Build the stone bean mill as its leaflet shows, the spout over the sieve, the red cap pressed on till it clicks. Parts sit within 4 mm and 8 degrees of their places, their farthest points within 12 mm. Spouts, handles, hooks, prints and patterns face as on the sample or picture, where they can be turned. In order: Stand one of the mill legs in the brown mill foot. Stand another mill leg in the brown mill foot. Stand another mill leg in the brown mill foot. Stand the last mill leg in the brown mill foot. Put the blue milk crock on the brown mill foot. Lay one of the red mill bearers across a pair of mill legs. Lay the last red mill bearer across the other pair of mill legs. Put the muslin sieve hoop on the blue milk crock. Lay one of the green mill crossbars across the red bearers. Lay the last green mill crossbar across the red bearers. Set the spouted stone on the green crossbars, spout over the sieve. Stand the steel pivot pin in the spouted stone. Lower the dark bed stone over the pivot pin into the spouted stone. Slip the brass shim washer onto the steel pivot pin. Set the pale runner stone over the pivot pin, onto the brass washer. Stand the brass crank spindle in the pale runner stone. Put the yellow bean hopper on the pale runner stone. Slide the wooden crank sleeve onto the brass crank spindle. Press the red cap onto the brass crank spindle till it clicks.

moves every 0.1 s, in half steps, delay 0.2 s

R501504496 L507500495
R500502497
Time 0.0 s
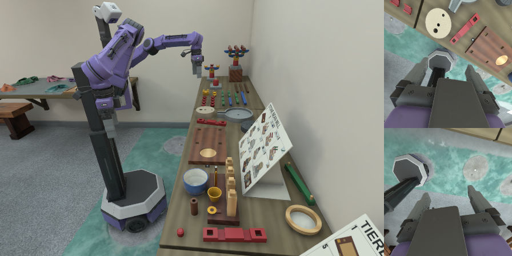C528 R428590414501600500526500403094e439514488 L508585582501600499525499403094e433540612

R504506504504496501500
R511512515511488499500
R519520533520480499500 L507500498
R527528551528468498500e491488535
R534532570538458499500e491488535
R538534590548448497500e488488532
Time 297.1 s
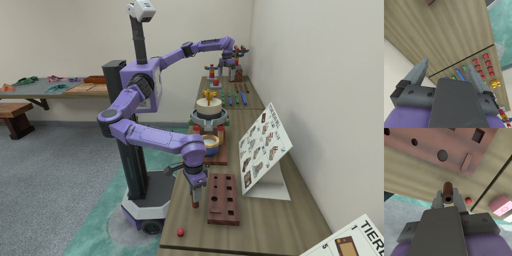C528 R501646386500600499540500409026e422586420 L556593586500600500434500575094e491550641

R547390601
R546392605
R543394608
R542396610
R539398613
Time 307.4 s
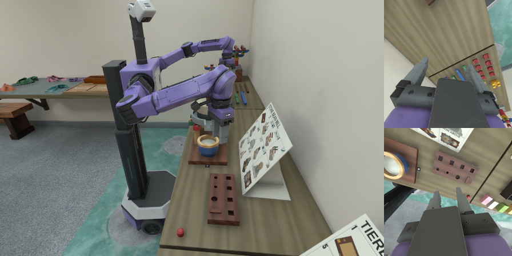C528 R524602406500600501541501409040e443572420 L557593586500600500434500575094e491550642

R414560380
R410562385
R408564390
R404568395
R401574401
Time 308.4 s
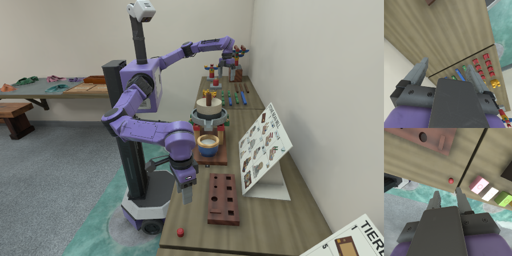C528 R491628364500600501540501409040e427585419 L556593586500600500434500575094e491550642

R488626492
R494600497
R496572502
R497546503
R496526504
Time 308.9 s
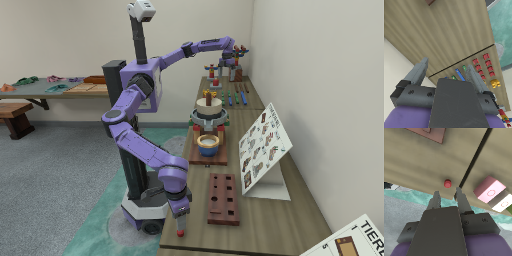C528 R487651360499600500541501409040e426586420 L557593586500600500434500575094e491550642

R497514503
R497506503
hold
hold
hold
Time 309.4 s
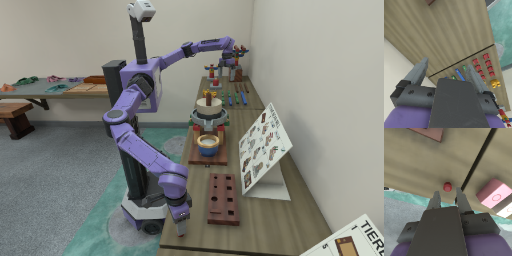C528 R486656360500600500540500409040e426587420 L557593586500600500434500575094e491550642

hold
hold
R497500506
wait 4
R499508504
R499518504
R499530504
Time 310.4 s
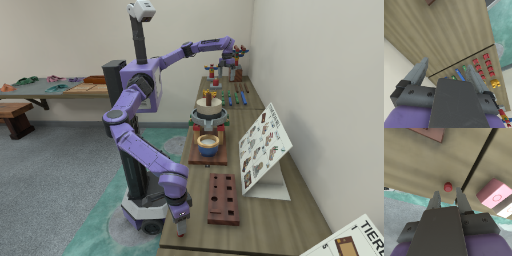C528 R487656361500600500540500409040e426587420 L557593586500600500434500575094e491550642

R499540504
R497540506
R496536504
R496524504
R496516504
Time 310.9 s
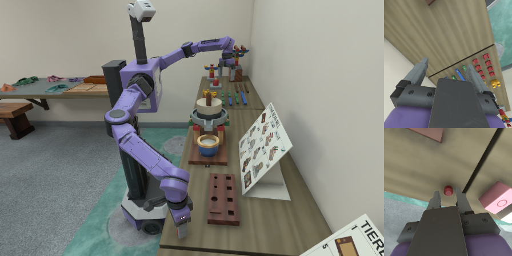C528 R487661361499600500540500409040e428586420 L557593586500600500434500575094e491550642

R497508503
hold
hold
R496500504501500499460
hold
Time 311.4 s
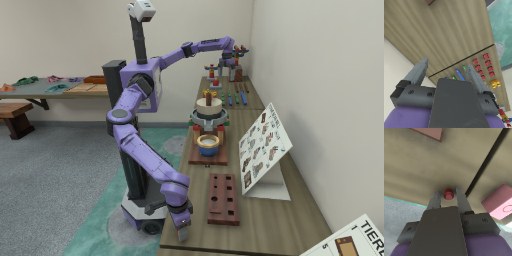C528 R487664361500600500540500409040e429586420 L557593586500600500434500575094e491550642

hold
hold
R496498504
R497490503
R497478503
R497462503
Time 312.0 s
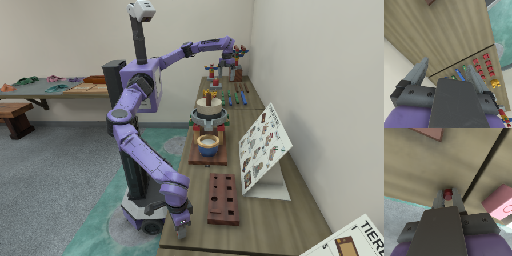C528 R487664361500600501540501409023e429586420 L557593586500600500434500575094e491550642

R497450503
R496442502
R496438502
R497436503
R497436503
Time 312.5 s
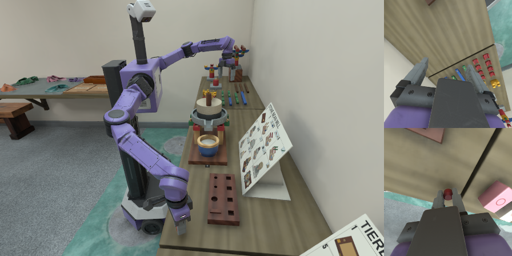C528 R487658361500600501540500409023e427586420 L557593586500600500434500575094e491550642

R497436503499500501500
R497436503
R497436503
R497438503
R500436506
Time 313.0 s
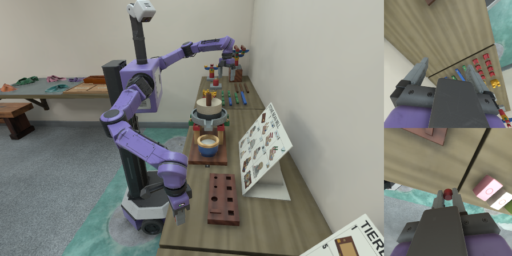C528 R487645361500600500540500408023e424586420 L556593586500600500434500575094e491550642

R508434509
R524428524
R543422541
R564418563
R578418581
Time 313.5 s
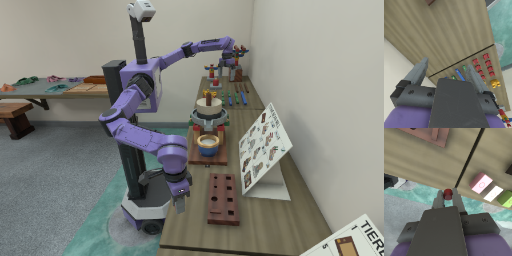C528 R488633362500600500540500408023e425585420 L556593586500600500434500575094e491550642

R586422593
R588426600
R587428604
R584430607
R580432612
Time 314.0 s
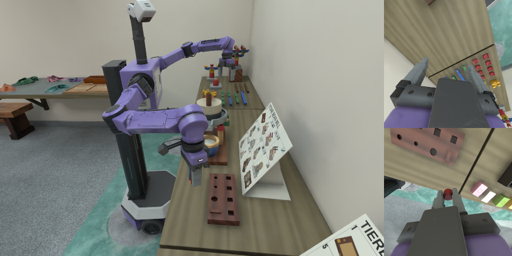C528 R503617376500600499540500408023e430581419 L557593586500600500434500575094e491550642

R576434616501500499500
R569434621
R564436624
R557436629
R551438632
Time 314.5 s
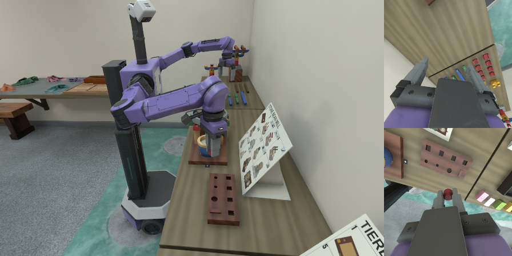C528 R519604397500600500540500408023e439575419 L557593586500600500434500575094e491550642

R544438634
R537440635
R529440639
R522442640
R514444644
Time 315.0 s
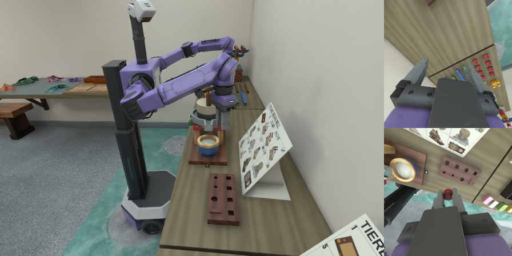C528 R529592421500600500540500408023e448568421 L557593586500600500434500575094e491550642

R507444646
R498448646
R493450646
R484454647e553446540
R477456646e552450541
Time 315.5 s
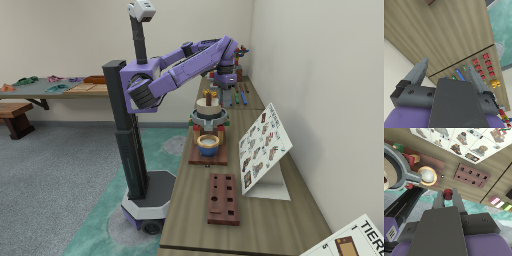C528 R533582448500600500540500409023e456559425 L557593586500600500434500575094e491550642

R468460646
R463466647
R457472647
R453480643
R453498630e542464546
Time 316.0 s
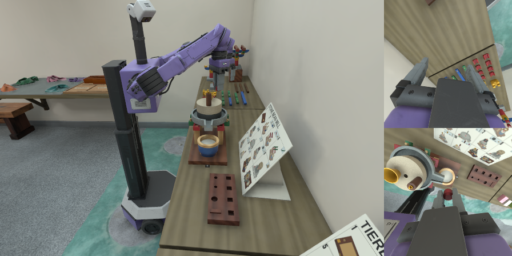C528 R530573476500600499540499408023e463549431 L557593586500600500434500575094e491550642

R456514609e540480539
R467530575
R480536544
R488532519
R495524506
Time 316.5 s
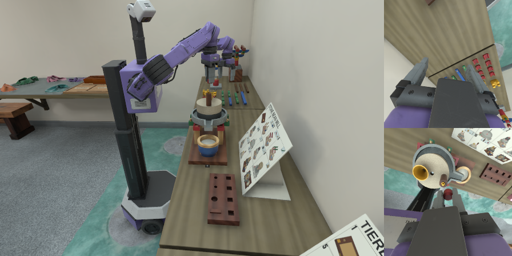C528 R522573500500600499540499408023e468542438 L556593587500600500434500575094e491550642

hold
R497506500
hold
hold
hold
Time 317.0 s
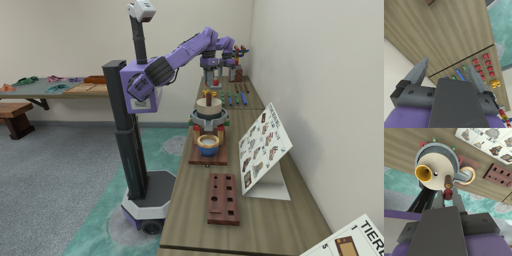C528 R521577502500600500540500408023e469543438 L557593586500600500434500575094e491550641

hold
hold
R497500497
hold
R496500496
hold
R496502499
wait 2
R497508500
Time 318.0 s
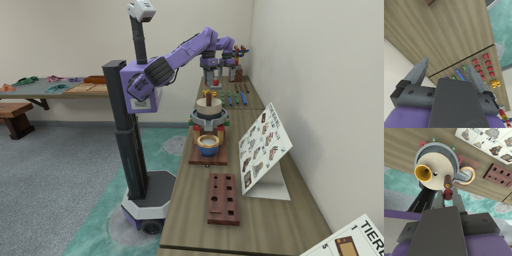C528 R521577502500600500540500408023e469544437 L556593586500600500434500575094e491550641

R497516500
R497526500
R500534500
R500534500
R499534501
R497530500
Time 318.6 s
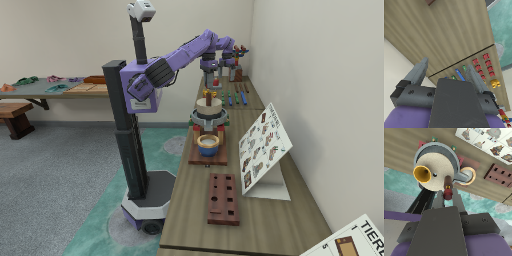C528 R521580502500600500540500409023e469545437 L556593586500600500434500575094e491550642

R497530497
R497530497
R498534496e517522499
R498534496
R501538496
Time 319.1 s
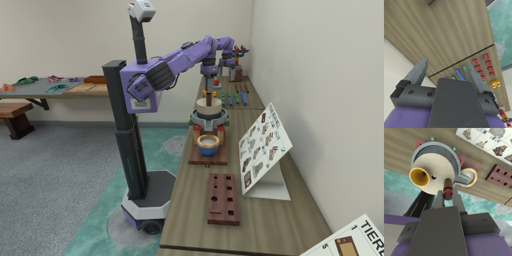C528 R522586502500600500540500409023e469547436 L556593587500600500434500575094e491550642

R504540496
R504542496
R504542496
hold
hold
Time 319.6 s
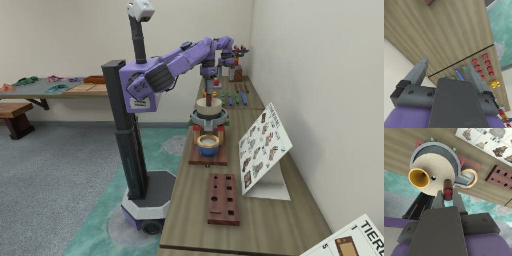C528 R522587502501600500541500409024e470549435 L556593587500600500434500575094e491550642

hold
hold
R501530496
hold
hold
R499518499499500501500
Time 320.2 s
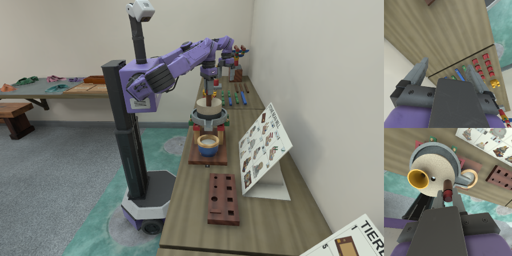C528 R522588502501600500540500409023e470550435 L556593587500600500434500575094e491550642

R497506500500500500500
R497504500
hold
hold
R497504500500500500510
R497504500
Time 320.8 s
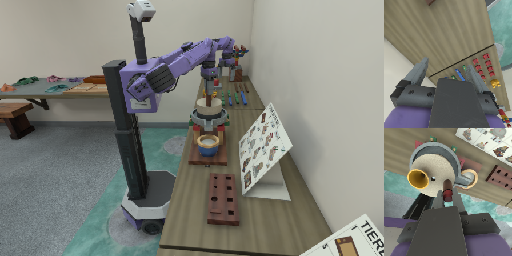C528 R522588502501600500540500409023e469549435 L556593586500600500434500575094e491550642

hold
hold
R496498499
R494494500
R496486499
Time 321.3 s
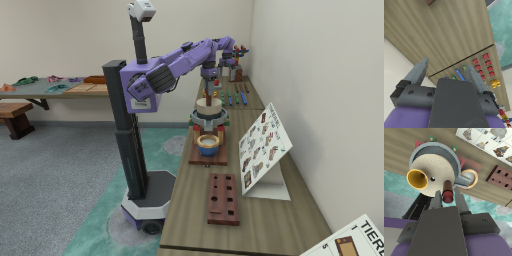C528 R522589502501600500540500409033e470549435 L557593586500600500434500575094e491550642

R497474500
R496466499
R494464500499500501500
R494470500
R496480499
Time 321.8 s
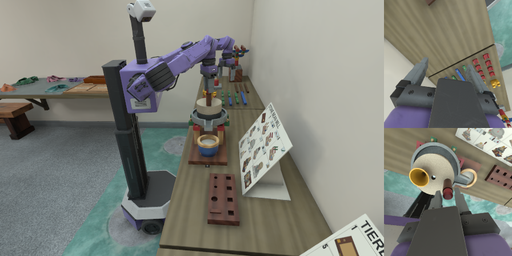C528 R522585502501600500540500409033e469548435 L557593586500600500434500575094e491550642

R497488500
hold
hold
hold
R496500499500500500467
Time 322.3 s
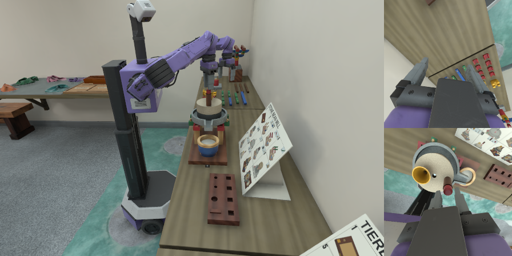C528 R522581502500600500540500409033e469545436 L557593586500600500434500575094e491550642

hold
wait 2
R497502500
R497508500
R497514500e519514506
R497522500
